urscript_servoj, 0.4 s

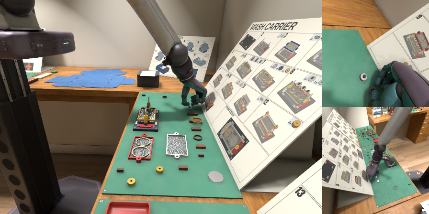R joints -4 70 8 74 50 16 -86, 650 160 891, -6 -6 -100, 70 71 -9, 4, tips 17 33 106, 18 61 108, 7 44 74, -10 40 66, -21 39 60. Torso joints 856. Base. Camera 690 -547 1186, -21 89 -39, 97 24 3
servoj([-0.0654, 1.2273, 0.1404, 1.2861, 0.8667, 0.2862, -1.5051])
rq_move(245)
set_thumb([0.017, 0.033, 0.106])
set_index([0.018, 0.061, 0.108])
set_middle([0.007, 0.044, 0.074])
set_ring([-0.010, 0.040, 0.066])
set_little([-0.021, 0.039, 0.060])
set_torso([0.856])
set_base([0.000, 0.000, 0.0000])

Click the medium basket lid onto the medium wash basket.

servoj([-0.0617, 1.2308, 0.1431, 1.2865, 0.8674, 0.2818, -1.5070])
set_middle([0.007, 0.043, 0.074])
